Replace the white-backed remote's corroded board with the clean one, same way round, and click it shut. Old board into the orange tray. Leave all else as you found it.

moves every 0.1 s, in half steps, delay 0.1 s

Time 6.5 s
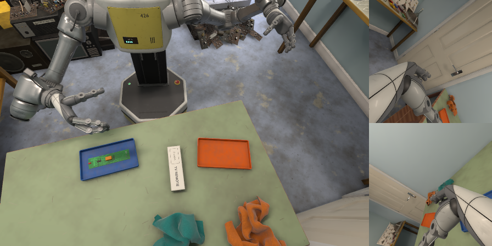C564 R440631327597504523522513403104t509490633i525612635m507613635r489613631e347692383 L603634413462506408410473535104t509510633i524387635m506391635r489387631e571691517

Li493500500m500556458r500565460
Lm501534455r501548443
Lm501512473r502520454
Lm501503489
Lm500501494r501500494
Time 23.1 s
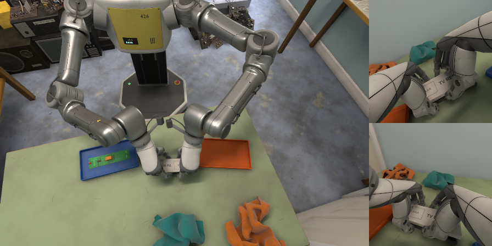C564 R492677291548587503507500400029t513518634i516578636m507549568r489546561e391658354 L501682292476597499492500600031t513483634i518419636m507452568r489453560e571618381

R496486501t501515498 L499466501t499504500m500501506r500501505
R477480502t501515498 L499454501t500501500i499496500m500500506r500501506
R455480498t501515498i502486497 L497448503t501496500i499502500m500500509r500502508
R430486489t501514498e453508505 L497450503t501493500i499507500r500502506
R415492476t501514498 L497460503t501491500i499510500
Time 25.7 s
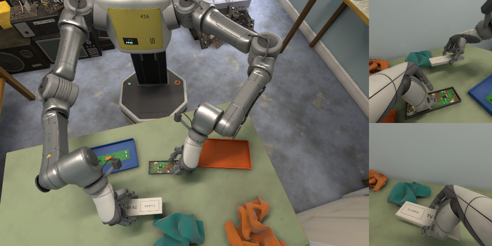C564 R466670256548587503506500400030t513517634i517577635m507549568r489546561e393645351 L494673292447585497494500600004t516464633i517435634m507453579r489456570e577624385

Rt501514498 L494524503500506500500t500494499i501504499m500500497r500500497
Rt501514498 L494534503500508500500t498508502i498491503m500500504r500500503
Rt501514498 L497530503t499505501i499495502m500500504r500500503
Rt501514498 L498520504t499505502i499494502r500500503
Rt501514498 L497510503t500498501i500502501m500500501
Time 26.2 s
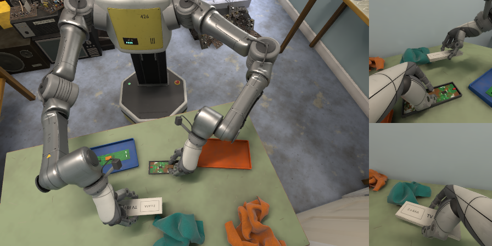C564 R466670256548587503506500400030t513517634i517577635m507549568r489546561e393645351 L494679292447585499498500600003t516463633i517435635m507453579r489456570e576628384

Rt501514498 Lr500500501
Rt501514498 L499500501t500496500i500505500
Rt501514498 Lt500499500i500503499
Rt501514498 Lt500495498i501507497m500500499r500500498
Rt501514498 Lt501491497i502509497m500500496r500500497
Rt501514498 Lt501491497r500500497
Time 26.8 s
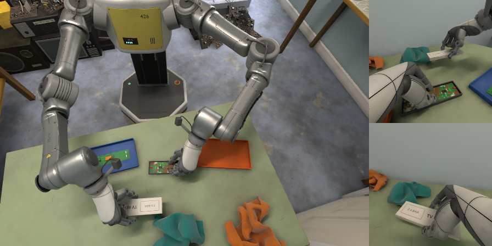C564 R466670256548587503506500400030t513517634i517577635m507549568r489546561e393645351 L494680292447585499498500600002t516462634i517436636m507453580r489456571e576629384

Rt501514498 Lt500492498m500500497r500500497
Rt501514498 Lt501493498m500500497r500500497
Rt501514498 Lt501493498m500500497r500500497
Rt501514498
Rt501514498 L499494501t501493498m500500497r500499497
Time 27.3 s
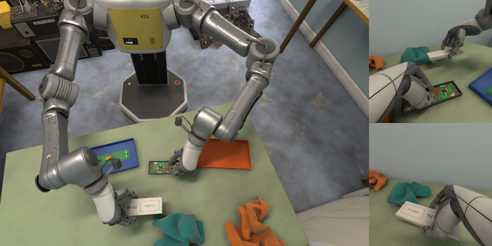C564 R466670256548587503506500400030t513517634i517577635m507549568r489546561e393645351 L494680292447585499497500600001t517461634i518436636m507452574r489456566e576629384

Rt501514498 L499484501
Rt501514498 L499470501t500494498i500507498m500500497r500499497
Rt501514498 L497460503t500496499i500504499r500499498
Rt501514498 L497466503t500497499m500500499r500499500
Rt501514498 L497480503m500500501r500500502
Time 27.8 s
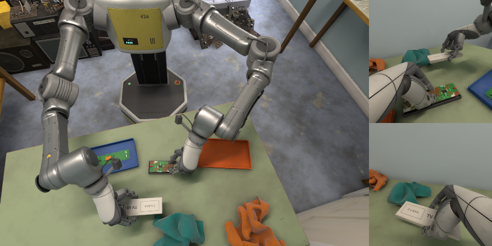C564 R466670256548587503507500400030t513517634i517577635m507549568r489546561e393645351 L494676292447585499497500600001t517462634i517436636m507452570r489455562e577627385

Rt500514498 Lm500500502r500501503
Rt500514498
Rt500514498
Rt500514498 L511490506
Rt500514498 L536476513500502500500
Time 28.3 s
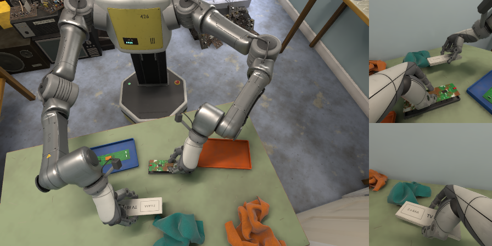C564 R466670256548587503507500400030t513517634i517577635m507549568r489546561e393645351 L494673292447585499498500600002t516462634i517436636m507452572r489456565e577626385

Rt500514498 L567468519
Rt500514498 L590470526500504500500
Rt500514498 L604480529500506500500
Rt500514498 L611492531t501495499m500500501e547512560
Rt500514498 L612500530500504500500t501494498i501506498
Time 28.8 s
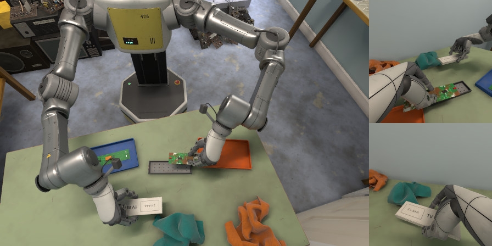C564 R466670256548587503507500400030t513517634i517577635m507549568r489546561e393645351 L515668298447585500501500600002t516462634i517436636m507452572r489456565e586627396

Rt500514498 L609502529500506500500t501495499i501505499m500500499r500499499
Rt500514498 L602510528t501496499i500504499m499500500
Rt500514498 L591518525500504500500t501495499
Rt500514498 L570530520500504500500t501496499e516558523
Rt500514498e510498499 L546540514r500501501e507590510
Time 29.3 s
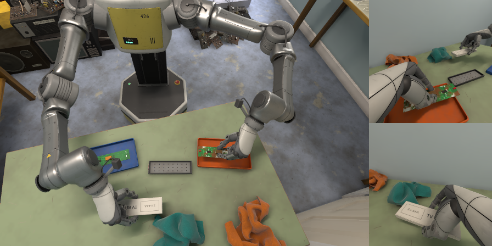C564 R466670256548587503506500400030t513517634i517577635m507549568r489546561e393645351 L542671305447585502504500600002t516462634i517436636m506452573r489455564e596631410

Rt500514498 L527546508e497594500
Rt500514498 L511540503t501495499e493568496
Rt500514498 L500526503t501496499e493542496
Rt500514498
Rt500514498 L497500503
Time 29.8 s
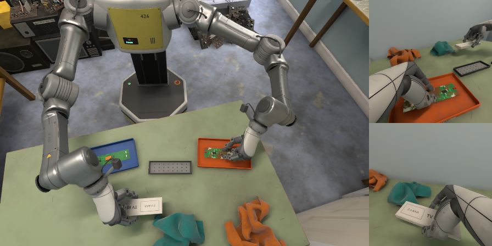C564 R466670256548587503506500400030t513517634i517577635m507549568r489546561e393645351 L547680306447585503505500600002t516462634i517436636m506452573r489456565e597648413

Rt500514498
Rt500514498
Rt500514498 Lt500498499i500502499
Rt500514498 L499498501t500499500i500501500
Rt500514498 Lt500501500i500499500
Rt500514498
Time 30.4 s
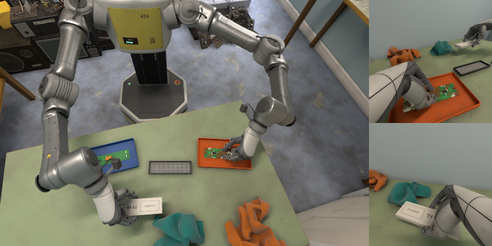C564 R466670256548587503506500400030t513517634i517577635m507549568r489546561e393645351 L547680306447585503505500600003t516463634i517436636m506452573r489456565e597648413

Rt500514498 L497498503t500501500i500499500
Rt500514498 Lt500501500i500498500
Rt500514498 L496482501t499504500i499496500
Rt500514498 L493456501t499505500
Rt500514498 L472442502500496500500t499503500m500500502r500500502
Rt500514498 L438448501500494500500r500501504
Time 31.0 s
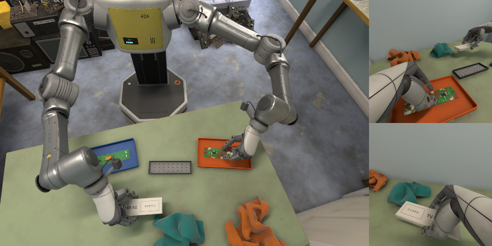C564 R466670256548587503506500400030t513517634i517577635m507549568r489546561e393645351 L546675306447585502505500600009t516468634i516432636m506452573r489456565e597647412

Rt500514498 L408464498500492500500m500500502r500501505
Rt500514498 L393482496500492500500m500500502
Rt500514498 L388494497500492500500m500500502r500500502
Rt500514498 L388498497500492500500m500500502r500500501
Rt500514498 L388496497500492500500m500500502r500500501
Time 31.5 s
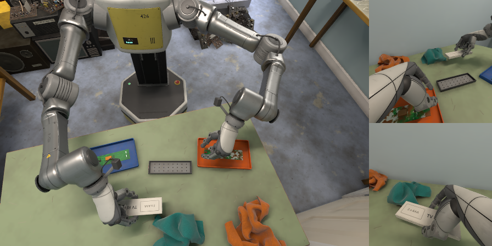C564 R466670256548587503506500400030t513517634i517577635m507549568r489546561e393645351 L522670305447585499498500600010t515468634i516431636m507453576r489457570e593641405

Rt500514498 L388496497500490500500m500500502
Rt500514498 L388496497500490500500m500500502
Rt500514498 L390498499499492499500m500500502
Rt500514498 L390498499499492499500m500500502
Rt500514498 L387498499500492500500
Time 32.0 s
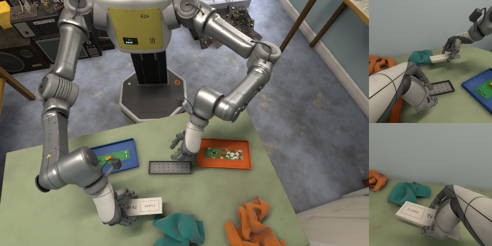C564 R466670256548587503506500400030t513517634i517577635m507549568r489546561e393645351 L493670303448585495490500599010t515468634i516431636m507453579r489457571e583638391

Rt500514498 L388496497500490500500
Rt500514498 L388498497500490500500
Rt500514498 L388498497499490499500
Rt500514498 L390500499499492499500
Rt500514498 L392504499499492501500
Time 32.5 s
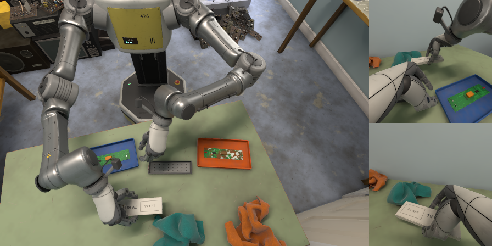C564 R466670256548587503506500400030t513517634i517577635m507549568r489546561e393645351 L464670302448585491482500598010t515468634i516431636m507453580r489457571e565637375

Rt500514498 L398508499499492501500
Rt500514498 L409510499500492500500
Rt500514498 L422510499499494499500
Rt500514498 L435510500499494499500
Rt500514498 L448508499
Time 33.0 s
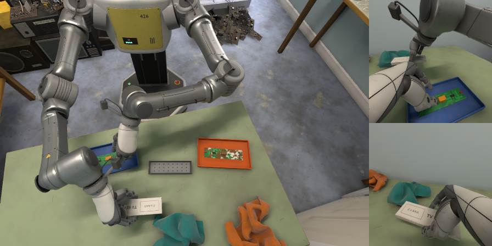C564 R466670256548587503506500400030t513517634i517577635m507549568r489546561e393645351 L441672301449585487476500597010t515468634i516431636m507453580r489457571e543637364

Rt500514498 L465502500
Rt500514498 L484500501499498501500
Rt500514498
Rt500514498
Rt500514498
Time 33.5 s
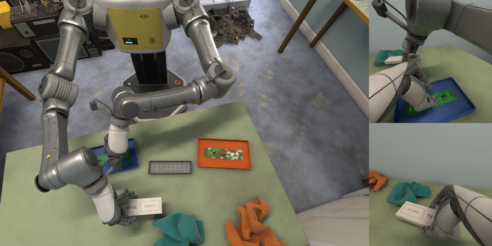C564 R466670256548587503507500400030t513517634i517577635m507549568r489546561e393645351 L434673300449585486474500596010t515468634i516431636m507453580r489457571e536637361

Rt500514498
Rt500514498
Rt500514498 L501498501
Rt500514498
Rt500514498
Rt500514498
Rt500514498
Rt500514498 L501500501
Rt500514498 L501514501
Rt500514498 L500530503
Rt500514498 L500534503
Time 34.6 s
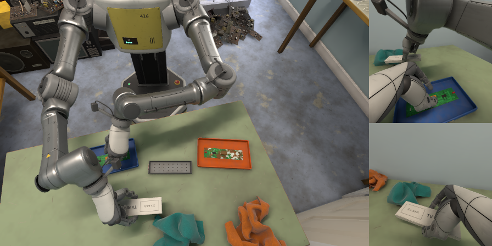C564 R466670256548587503506500400030t513517634i517577635m507549568r489546561e393645351 L435676300449585486474500596010t515468634i516431636m507453580r489457571e536638361

Rt500514498 L500526503t500498500i500504500
Rt500514498 L501514501t501495500i501507500
Rt500514498 L500506503t501495500i501507500
Rt500514498 L501502501t501495500i501507499
Rt500514498 Lt501495500i500502499
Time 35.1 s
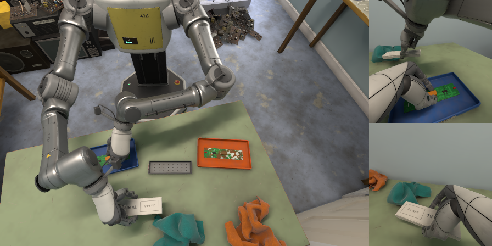C564 R466670256548587503507500400030t513517634i517577635m507549568r489546561e393645351 L435680300449585486474500596003t516464634i517436636m507453580r489457571e536641362

Rt500514498 Lt500497500
Rt500514498 Lt500496499i501508498m500500499
Rt500514498 Lt500493497i502513496m500500496r500500497
Rt500514498 Lt500492497
Rt500514498 Lt501492497m500500497r500500497
Rt500514498 Lt501492498i502510497m500500497r500500497
Rt500514498 Lt501492498m500500497r500500497
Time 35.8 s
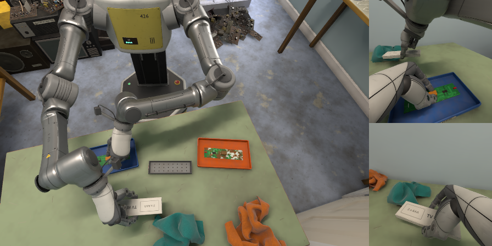C564 R466670256548587503506500400030t513517634i517577635m507549568r489546561e393645351 L435681300449585486474500596001t516463634i517438636m507453576r489457568e536641362

Rt500514498 L500500503
Rt500514498 L500490503t500492498m500500497r500499497
Rt500514498 L500478503
Rt500514498 L499464501t501493498i501508498m500500497r500499497
Rt500514498 L500462503t500495498i500505498m500500497r500499498
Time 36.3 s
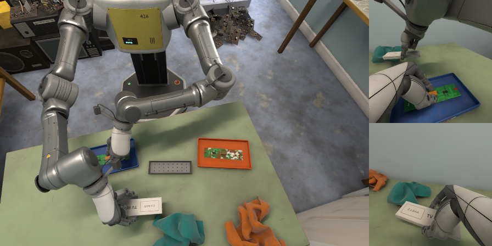C564 R466670256548587503506500400030t513517634i517577635m507549568r489546561e393645351 L435679300449585486474500596002t516463634i518438636m507452572r489456563e536640362

Rt500514498 L500474503m500500499r500499500
Rt500514498 Lm500500502r500500502
Rt500514498 Li501505499
Rt500514498
Rt500514498 L504494502
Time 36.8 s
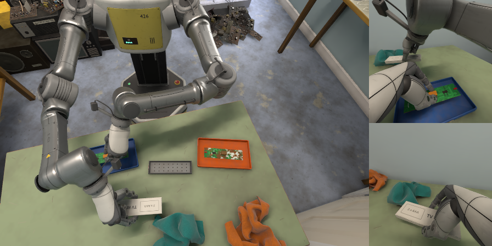C564 R466670256548587503506500400030t513517634i517577635m507549568r489546561e393645351 L435674300449585486474500596002t516464634i517438636m507452572r489455564e536637361

Rt500514498 L521482499500504500500
Rt500514498 L544468495500506500500m500500501r500500501
Rt500514498 L571466491503508500500e559498519
Rt500514498 L590470488503510500500e571504527
Rt500514498 L600482487500510500500
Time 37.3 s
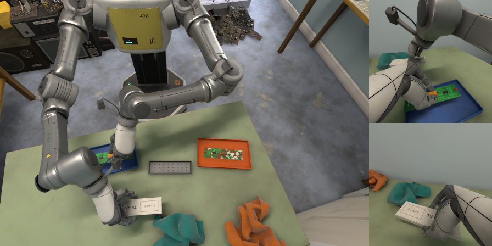C564 R466670256549587503507500400030t513517634i517577635m507549568r489546561e393645351 L443669299449585488477500597002t516464634i517438636m507452573r489455565e544635364

Rt500514498 L602490484500510500500
Rt500514498 L604498485500512500500
Rt500514498 L604500485503512500500
Rt500514498 L601502485503510500500
Rt500514498 L597502487500510500500
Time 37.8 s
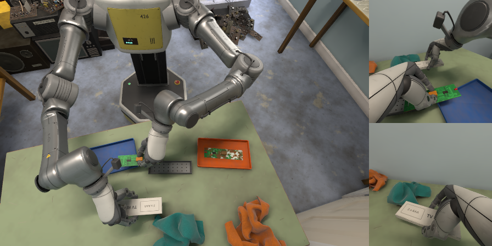C564 R466670256548587503506500400030t513517634i517577635m507549568r489546561e393645351 L470667295448585494487499599002t516464634i517438636m507452573r489455565e563637374

Rt500514498 L587506488500510500500
Rt500514498 L577510489500508500500
Rt500514498 L558522492500508500500
Rt500514498 L540532496500506500500
Rt500514498 L518534499
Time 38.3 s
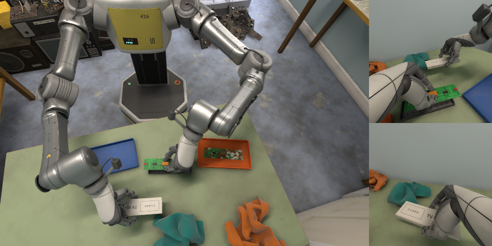C564 R466670256548587503506500400030t513517634i517577635m507549568r489546561e393645351 L491670292448585499495498600002t516464634i517438636m507452573r489455565e574641382

Rt500514498 L506528500
Rt500514498 L499516501
Rt500514498 L497504503
Rt500514498
Rt500514498
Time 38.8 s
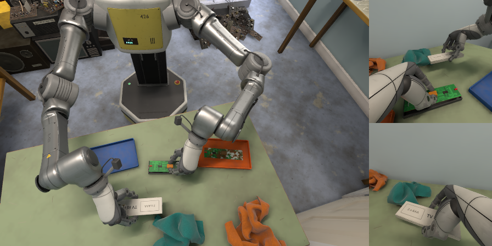C564 R466670256548587503507500400030t513517634i517577635m507549568r489546561e393645351 L494676292447585500496498600002t516464634i517438636m507452573r489455565e575645384

Rt500514498
Rt500514498
Rt500514498
Rt500514498 L496496501
Rt500514498
Rt500514498
Rt500514498
Rt500514498
Rt500514498 L498500504
Rt500514498 L500504506497496500500
